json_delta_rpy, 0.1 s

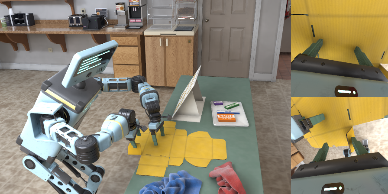R 475 -78 78, 11 38 -92, -9 -92 -39, 72. L 579 49 16, 15 -4 -99, -23 -97 0, 100. Base. Camera 836 -1436 952, -20 89 -40, 98 19 -5

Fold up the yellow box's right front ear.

{"right": {"position": {"x": -1.0, "y": 9.1, "z": -6.0}, "rotation": {"roll": 2.5, "pitch": -0.6, "yaw": 1.3}, "grip": 0.65}}
